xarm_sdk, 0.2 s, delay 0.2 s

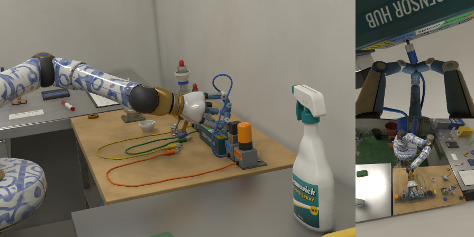R 741 113 98, 94 13 -32, 14 69 71, 0, tips 0 -7 130, 10 6 131, -3 4 129. Base. Camera 353 -1364 535, 16 95 -28, 98 -19 -9
arm.set_servo_cartesian([741.3, 113.4, 98.4, 114.2, 39.2, 113.6])
arm.set_gripper_position(0)
arm.move_thumb(0.0, -7.1, 129.9)
arm.move_index(10.4, 5.5, 131.5)
arm.move_middle(-2.9, 3.6, 129.5)
base.move(0.0, 0.0, 0.0)

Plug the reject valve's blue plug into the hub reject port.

arm.set_servo_cartesian([741.1, 113.7, 92.3, 116.7, 38.7, 115.2])
arm.set_gripper_position(47)
arm.move_thumb(0.0, 6.6, 118.8)
arm.move_index(-13.2, -7.8, 110.4)
arm.move_middle(13.0, -6.9, 111.5)
base.move(0.0, -0.1, 0.0)
